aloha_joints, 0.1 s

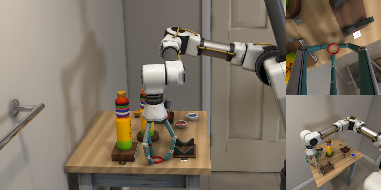R joints 122 2 -97 103 103 -81 -26, 530 182 12, 0 0 -100, -57 82 0, 43, tips 0 -28 199, 24 14 199, -24 14 199. Torso joints 137. Camera 337 1419 636, 17 -94 -30, -98 -17 -5
[2.134, 0.028, -1.687, 1.791, 1.793, -1.413, -0.447, 0.25, 0.000, -0.028, 0.199, 0.024, 0.014, 0.199, -0.024, 0.014, 0.199, 0.137]

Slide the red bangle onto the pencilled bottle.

[2.134, 0.026, -1.688, 1.790, 1.794, -1.415, -0.447, 0.15, 0.000, -0.016, 0.196, 0.008, 0.005, 0.195, -0.008, 0.005, 0.195, 0.137]
